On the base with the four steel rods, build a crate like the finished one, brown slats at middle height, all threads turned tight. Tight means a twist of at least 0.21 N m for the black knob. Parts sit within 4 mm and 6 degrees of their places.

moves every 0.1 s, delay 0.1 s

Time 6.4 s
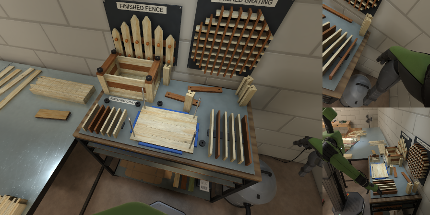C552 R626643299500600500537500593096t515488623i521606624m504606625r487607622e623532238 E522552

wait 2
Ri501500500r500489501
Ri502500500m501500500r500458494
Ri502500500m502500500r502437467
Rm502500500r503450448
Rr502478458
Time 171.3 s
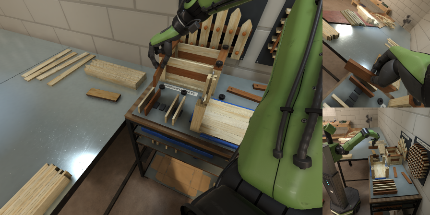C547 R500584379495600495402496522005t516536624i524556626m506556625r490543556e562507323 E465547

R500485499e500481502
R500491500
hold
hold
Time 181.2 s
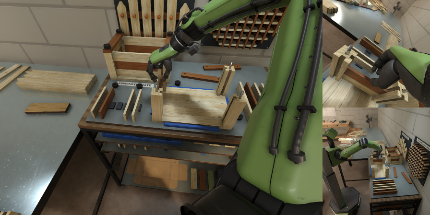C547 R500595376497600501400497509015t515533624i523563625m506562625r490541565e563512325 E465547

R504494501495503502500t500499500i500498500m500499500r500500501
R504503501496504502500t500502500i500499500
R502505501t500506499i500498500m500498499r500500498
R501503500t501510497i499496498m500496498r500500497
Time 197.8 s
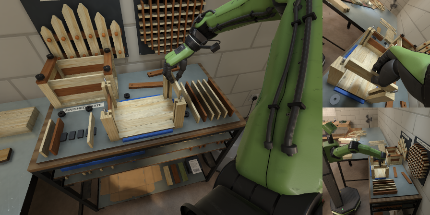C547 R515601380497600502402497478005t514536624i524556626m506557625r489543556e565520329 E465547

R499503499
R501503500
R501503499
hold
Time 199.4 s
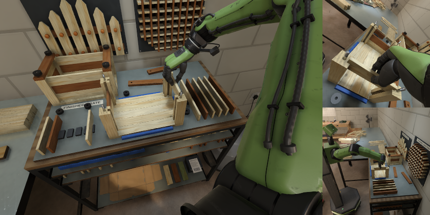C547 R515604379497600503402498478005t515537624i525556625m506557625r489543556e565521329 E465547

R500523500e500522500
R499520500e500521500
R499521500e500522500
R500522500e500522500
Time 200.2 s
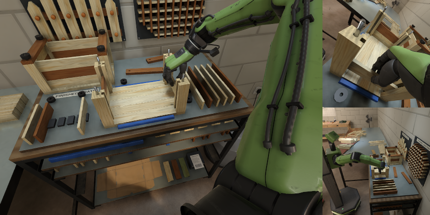C547 R515604379497600503402498478005t515537624i525556625m506557625r489543556e565521330 E465547

R499516500e500519499
R499509500e500513499
hold
hold
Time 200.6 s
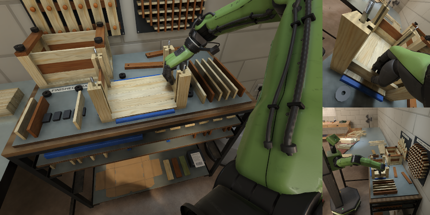C547 R515602380497600503402497478005t515537624i525556625m506557625r489543556e565521329 E465547

hold
hold
hold
Rt501506498i499497499m500496498
Rt500501500i500499500m500499500
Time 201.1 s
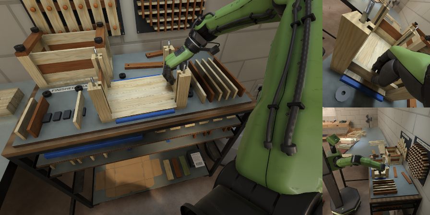C547 R515602379497600503402497478006t515536624i525556626m507557625r489543556e565521329 E465547

Rt500499500i500501500m500501500
Rt500498500i500503500m500503500
Rt500497500i500504500m500504500
Rt500493500i500508500m500507500r500499502
Rt500494500m500506500r501498506
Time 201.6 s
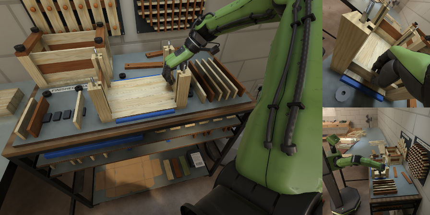C547 R515602379497600503402497478015t515532625i525561626m507562626r489543556e565521329 E465547

Ri499504500r501497507
Rr500498506
Rr500499504
R500498500r500500503
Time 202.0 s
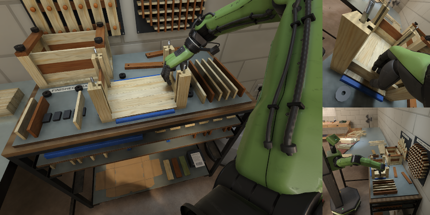C547 R515602379497600503402497478022t515528624i524565626m507565626r490540564e565521329 E465547

R500494500
R500490500499499500500e500497498
R500489499499499501500
R500484500t500502500i500498500m500499500
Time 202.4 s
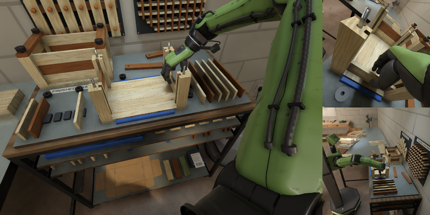C547 R515599379496600501403497478023t515528624i524565626m507565626r490540566e565520329 E465547

R500474501499500501500t501506499i499496499m500497499r500500499e500491495
R500467500498499501500t500501500i500499500m500499500r500500501
R500463500t501505499i500497499m500497499r500500499
R500462501t500501500i500499500m500498500r500500501
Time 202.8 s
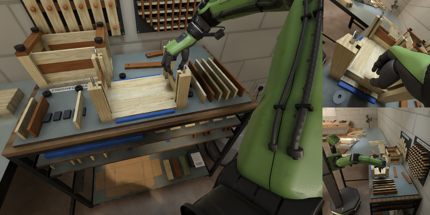C547 R515586380495600500403495477017t515531624i524563625m507563625r490540566e565515326 E465547

R500472499t500503500r500501500
R500482499t500499501r500500501
Rt500502500i500499500m500499500r500500499
Rt500499500r500499500
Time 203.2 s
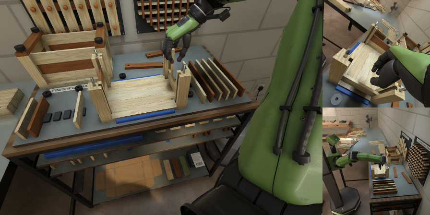C547 R515577380495600500403495477014t515533624i523562625m507561625r490540566e565512324 E465547

hold
Rr500500501
Ri500501500m500501500 B500500502
B500500509
B500500520
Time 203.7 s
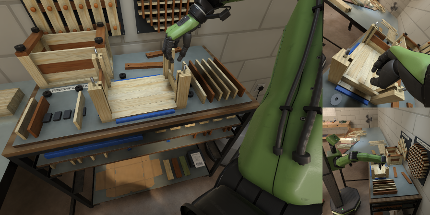C547 R515577380495600500403495477014t515532624i523561625m507562625r490540566e564513324 E465547

B500500531
R498500499 B500500542
B500500552
B500500560
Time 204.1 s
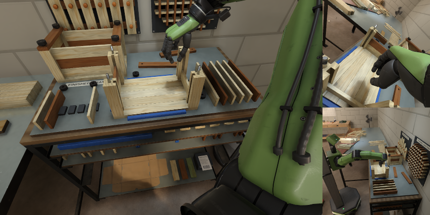C547 R515578379495600499403495477015t515532624i523562625m507562625r490540566e565512324 E465547

R499499500 B500500567
B500500572
B500500577
R499500500 B500500579
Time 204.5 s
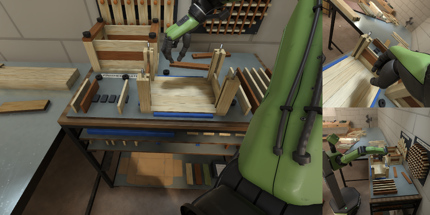C547 R515577379495600499403495477015t515532624i523562625m507562625r490540566e565512324 E465547

B500500580
R499500499 B500500580
B500500578
B500500575
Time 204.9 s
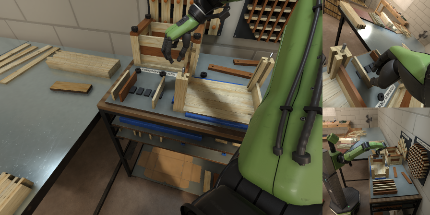C547 R514577379495600500403495477015t515532624i523562625m507562625r490540566e565512324 E465547

B500500569
B500500563
B500500554
R501500500 B500500546
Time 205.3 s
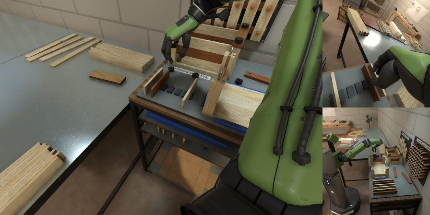C547 R514577379495600500403495477015t515532624i523562625m507562625r490540566e565512324 E465547

B500500535
R501500500 B500500525
B500500514
R502499500
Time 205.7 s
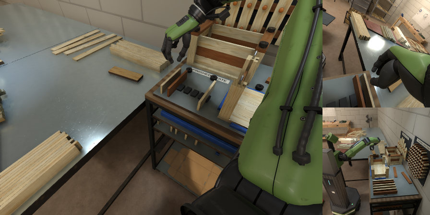C547 R515578379495600500403495477015t515532624i523562625m507562625r490540566e565512324 E465547

hold
hold
R499500500
R499500500
hold
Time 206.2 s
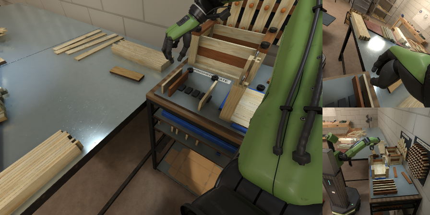C547 R515577380495600500403495477015t515532624i523562625m507562625r490540566e565512324 E465547

hold
R500501501499503500500
R499503503498506500500
R499505505497509499500
R500507506496511499500
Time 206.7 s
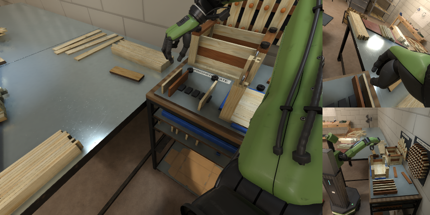C547 R515578380495600498402495483015t515532624i523562625m507562625r490540566e565513325 E465547

R500508508495514499500
R499508508494516499500
R499508509494517500500
R499508509494517500500
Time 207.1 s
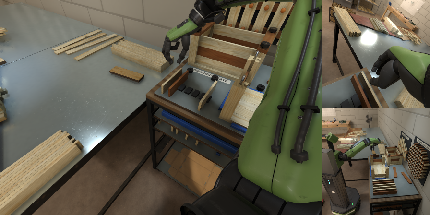C547 R515582383495599491400496504015t515532624i523562625m507562625r490540566e565515326 E465547

R500509509494516500500
R500508510495516500500
R500508510495517501500
R500508510495517501500
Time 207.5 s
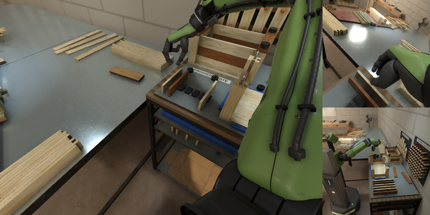C547 R515585387492598484404497529015t515532624i523562625m507562625r490540566e566517327 E465547

R500510509495516501500
R500513509495515501500
R500520507497513501500
R500525505499510500500
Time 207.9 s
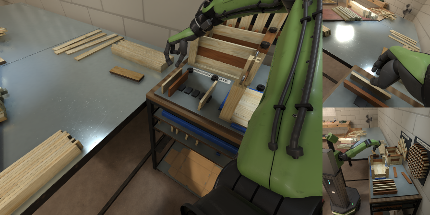C547 R514590391486597479414498551015t515532624i523562625m507562625r490540566e567520328 E465547

R500522502500506499500
R499516501
R499511500501501499500
R500508500501500499500
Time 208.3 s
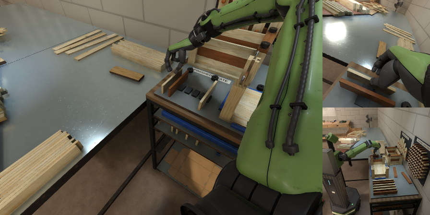C547 R514599392485597480418499557015t515532624i523562625m507562625r490540566e567522329 E465547

R500504500
hold
hold
hold
hold
